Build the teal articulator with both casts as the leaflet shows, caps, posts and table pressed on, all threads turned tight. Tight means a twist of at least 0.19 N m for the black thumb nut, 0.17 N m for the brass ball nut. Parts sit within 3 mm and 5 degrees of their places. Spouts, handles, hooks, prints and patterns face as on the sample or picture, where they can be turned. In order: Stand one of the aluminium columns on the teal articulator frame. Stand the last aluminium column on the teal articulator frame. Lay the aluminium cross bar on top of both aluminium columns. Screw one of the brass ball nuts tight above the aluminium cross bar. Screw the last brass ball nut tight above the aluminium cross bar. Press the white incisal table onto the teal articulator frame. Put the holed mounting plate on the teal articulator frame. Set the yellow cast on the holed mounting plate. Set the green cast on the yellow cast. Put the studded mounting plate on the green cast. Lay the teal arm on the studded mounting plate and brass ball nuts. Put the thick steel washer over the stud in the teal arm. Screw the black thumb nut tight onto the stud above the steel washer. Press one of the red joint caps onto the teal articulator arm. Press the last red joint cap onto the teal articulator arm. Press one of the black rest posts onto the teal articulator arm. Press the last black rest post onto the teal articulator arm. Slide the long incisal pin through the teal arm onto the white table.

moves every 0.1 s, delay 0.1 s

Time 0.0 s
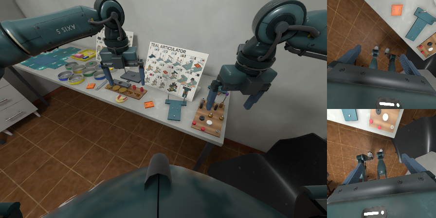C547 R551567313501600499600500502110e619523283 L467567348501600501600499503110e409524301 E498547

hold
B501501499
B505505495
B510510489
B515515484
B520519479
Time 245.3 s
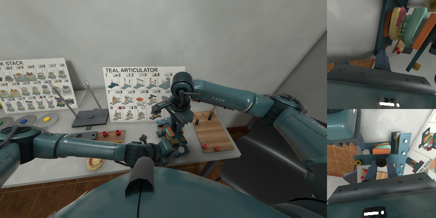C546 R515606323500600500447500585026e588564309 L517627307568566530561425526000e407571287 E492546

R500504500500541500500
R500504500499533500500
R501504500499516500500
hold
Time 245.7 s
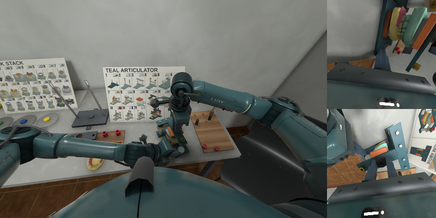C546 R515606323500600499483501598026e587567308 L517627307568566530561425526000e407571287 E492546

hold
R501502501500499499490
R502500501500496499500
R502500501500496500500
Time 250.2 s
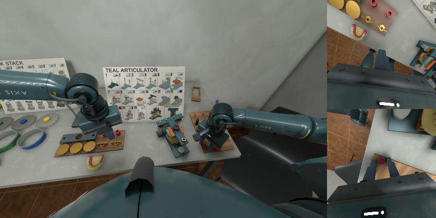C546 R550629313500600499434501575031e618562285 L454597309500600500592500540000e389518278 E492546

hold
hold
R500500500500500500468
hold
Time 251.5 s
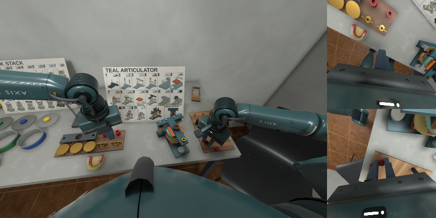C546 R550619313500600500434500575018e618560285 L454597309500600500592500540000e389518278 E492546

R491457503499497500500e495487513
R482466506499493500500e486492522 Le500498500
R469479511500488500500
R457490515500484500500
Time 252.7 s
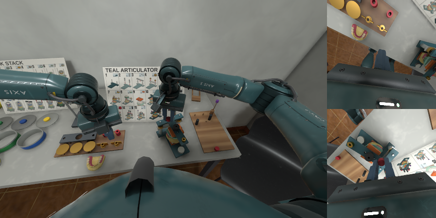C546 R505598329501600499403501526018e579556314 L454597309500600500592500540000e389518278 E492546

R482511507500493500500
R494517502
R500513500
hold
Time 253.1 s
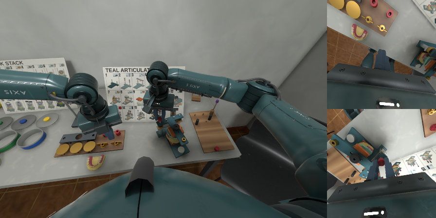C546 R498603332501600499402501517018e570557316 L454597309500600500592500540000e389518278 E492546

hold
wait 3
R501501499
hold
hold
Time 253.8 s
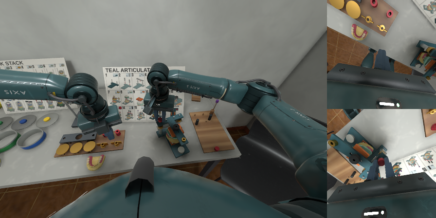C546 R499603332501600499402501518018e570557316 L454597309500600500592500540000e389518278 E492546

hold
R500501500
R500503501501500501500
R500506501
R500507500500500500500
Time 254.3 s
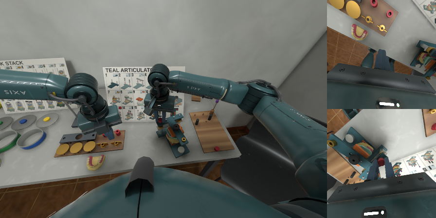C546 R499604332500600500402500518018e571558316 L454597309500600500592500540000e389518278 E492546

R499507500
R499506500
hold
hold
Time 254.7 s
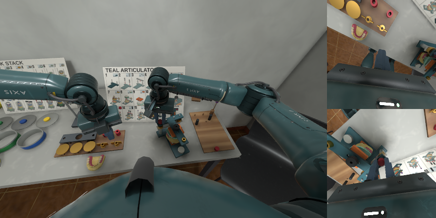C546 R498607332500600500402500518018e571559316 L454597309500600501592500540000e389518278 E492546

R501501500500500500510
hold
R500501500
hold
R500499500
R500492500
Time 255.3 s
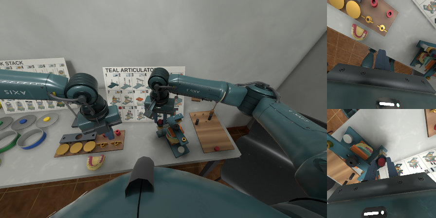C546 R498607332500600500402500518028e571559316 L454597309500600500592500540000e389518278 E492546

R500485500500500500472
R499488499
R500495499
R500499500
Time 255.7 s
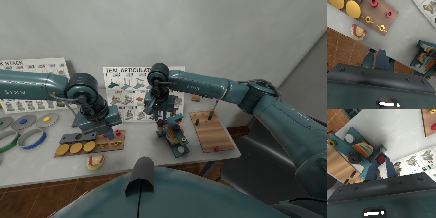C546 R498603332500600500402500518019e571557316 L454597309500600500592500540000e389518278 E492546

hold
hold
R500501500
R500504500
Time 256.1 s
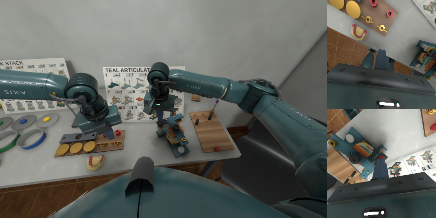C546 R498603332500600500402501518000e571557316 L454597309500600500592500540000e389518278 E492546

R500507500
R500510500
R500512500
R501516500
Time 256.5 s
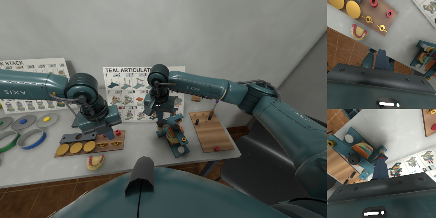C546 R498604332500600500402500518000e571558316 L454597309500600501592500540000e389518278 E492546

R501520500 L500501501
hold
R501521500
hold
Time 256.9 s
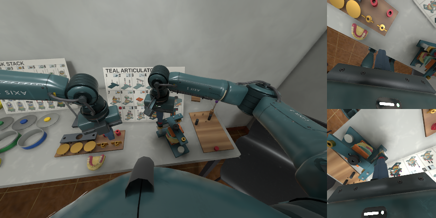C546 R498605333500600501402500518000e571559317 L454597309500600501592500540000e389518279 E492546

hold
R500508500
R501495500
R501483499
R505473498500499501532
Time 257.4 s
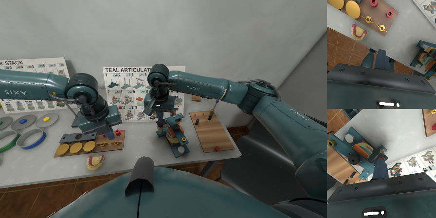C546 R499603331501600499402501518000e571558316 L454597309500600500592500540000e389518278 E492546

R520482493500496501500
R537497489500493500500
R547506485500491500500
R550508484500490500500
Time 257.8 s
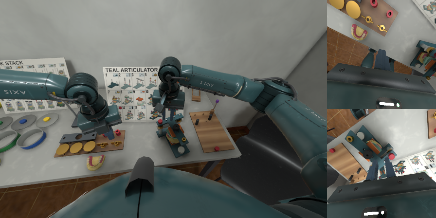C546 R509598328500600500401500511025e579555315 L454597309500600500592500540000e389518278 E492546

R551509483500490500500
R550509484500490500500
R551509484499491499500
R552509484499490499500
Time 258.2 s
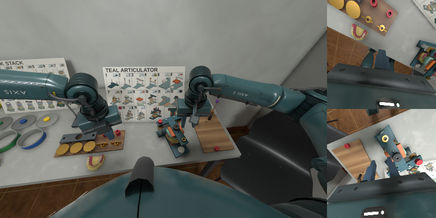C546 R530601321500600500400500496032e600556305 L454597309500600500592500540000e389518278 E492546

R551510483500490500500
R550510483500490500500
R550509484500491500500
R547511486500491499500
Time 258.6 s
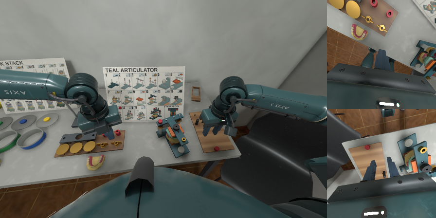C546 R551605314500600500402500482032e618552288 L454597309500600500592500540000e389518278 E492546

R533522490500494499500
R516534495500497500500
R505541498
R501540500e496509504
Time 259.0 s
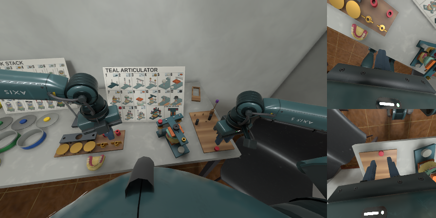C546 R563616310500600500403500475032e627549274 L454597309500600500592500540000e389518278 E492546

R500526500
R500509500
hold
hold
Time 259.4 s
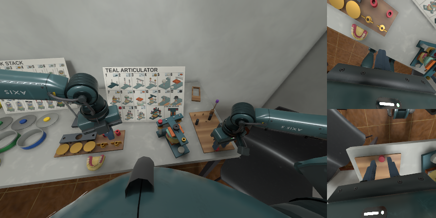C546 R563625310500600500403500475032e626552275 L454597309500600500592500540000e389518278 E492546

hold
hold
R499500501
hold
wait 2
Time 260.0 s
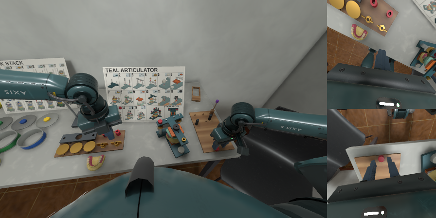C546 R563625310500600500403500475032e626552275 L454597309500600500592500540000e389518278 E492546

R500507500
R500513500
R500514500
R500511500
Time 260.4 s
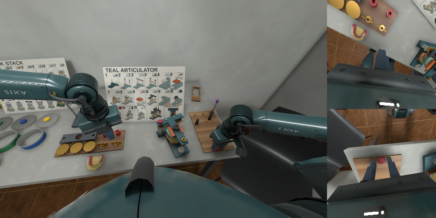C546 R563628310500600500403500475032e626553275 L454597309500600500592500540000e389518278 E492546

R500506500
hold
hold
R500500500500500500468
hold
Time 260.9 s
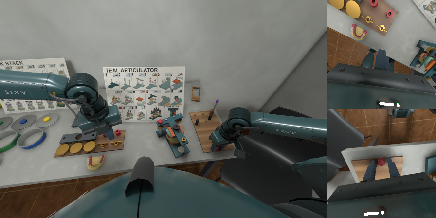C546 R563630310500600500403500475032e626554275 L454597309500600500592500540000e389518278 E492546

hold
hold
hold
hold
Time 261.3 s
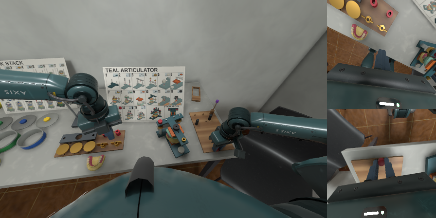C546 R563630310500600500403500475018e626554275 L454597309500600500592500540000e389518278 E492546

R500488500
R500467500
R493457505500496500500
R482465513499490499500
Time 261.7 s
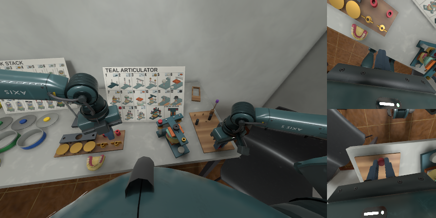C546 R563621311500600500403500475018e626552275 L454597309500600500592500540000e389518278 E492546

R471477521499485499500
R465484526500482500500
R463486528500480500500
R463486527500481500500
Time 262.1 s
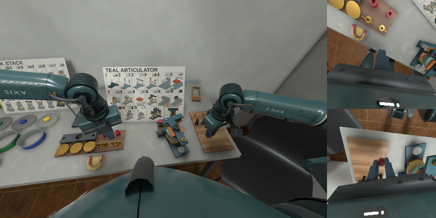C546 R550612320500600499411500454018e619554286 L454597309500600500592500540000e389518278 E492546

R462486527500481500500e466499536
R463487527500481500500e466498532
R463487527500480500500e465497529
R463487527501480501500
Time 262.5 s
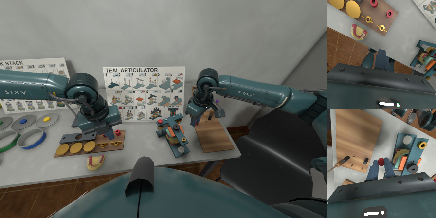C546 R535606331501600498428500431018e605554301 L454597309500600501592500540000e389518278 E492546

R466490525501483501500
R473496520500486500500
R482500513500490500500
R492500507
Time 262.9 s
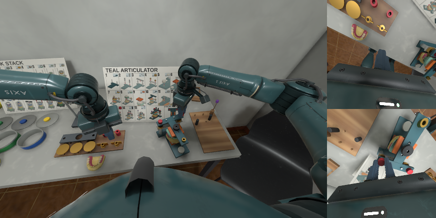C546 R522603341501600498446499416018e591553310 L454597309500600500592500540000e389518278 E492546

hold
R501500500
hold
hold
hold
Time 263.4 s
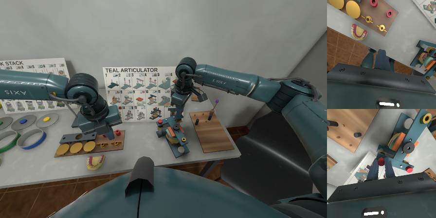C546 R521603342500600499448499415018e589553311 L454597309500600500592500540000e389518278 E492546

hold
R500501500
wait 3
R500502499
R500504499
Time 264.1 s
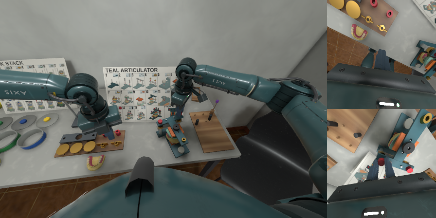C546 R521603342500600499448499415018e589553311 L454597309500600500592500540000e389518278 E492546

R501506500
R501506501
R500506500
R500506500
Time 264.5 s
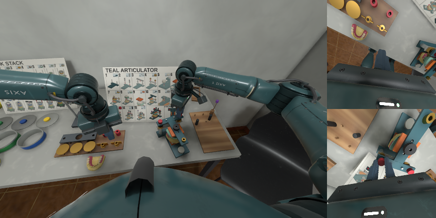C546 R521606342500600499448499415018e589554311 L454597309500600500592500540000e389518278 E492546

R500504500
R500502500
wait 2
R500502500500500500510
hold
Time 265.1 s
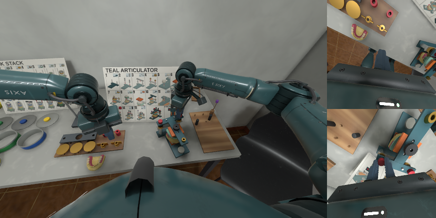C546 R521607342500600499448499415018e589555311 L454597309500600501592500540000e389518278 E492546

hold
hold
R500495499
R500488499
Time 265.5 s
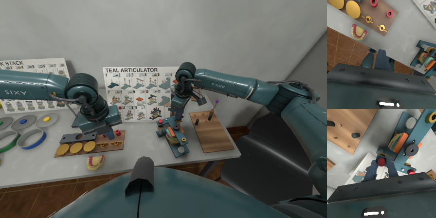C546 R521607342500600499448499415028e589555311 L454597309500600500592500540000e389518278 E492546

R500486500500500500472
R500492500
R500497500
hold
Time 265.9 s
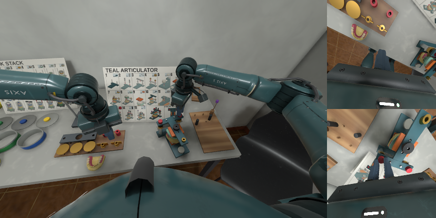C546 R521603341500600499448499415010e589553311 L454597309500600500592500540000e389518278 E492546

hold
hold
R500502500
R500506500
R500509500
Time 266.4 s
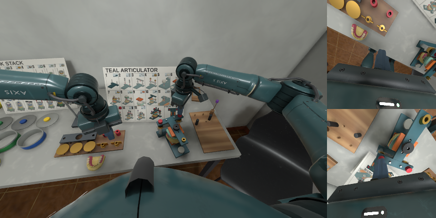C546 R521603341500600499448499415000e589553311 L454597309500600500592500540000e389518278 E492546

R500511500
R500514500
R500519500
R500522500
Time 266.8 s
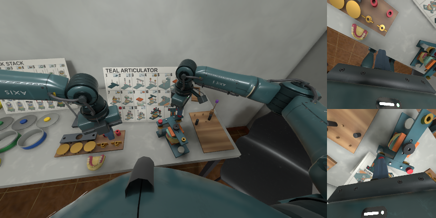C546 R521604342500600500448500415000e589554312 L454597309500600501592500540000e389518279 E492546

hold
hold
R501508499
R501496499
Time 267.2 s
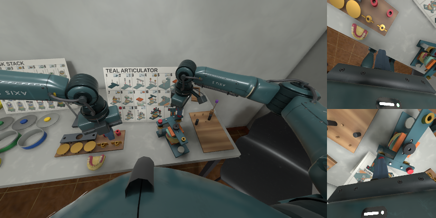C546 R521605342500600501448500415000e589554312 L454597309500600501592500540000e389518279 E492546

R501485499
R500477500501496500527
R500484499501477500500
R499495500500457500500
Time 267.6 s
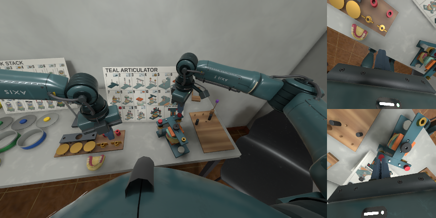C546 R521598342500600500453500412008e589552312 L454597309500600501592500540000e389518278 E492546

R500500500499445500500
R503502501500446500500
R519513504500461500500
R537526508500478500500
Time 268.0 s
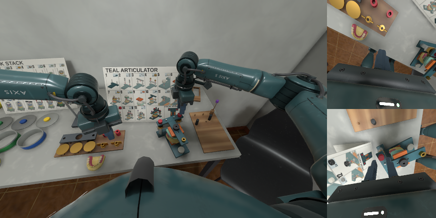C546 R522599342500600500523500403027e590550312 L454597309500600501592500540000e389518278 E492546

R547533509500488500500
R547533509500490500500
R540532507500492500500
R531529506500494500500
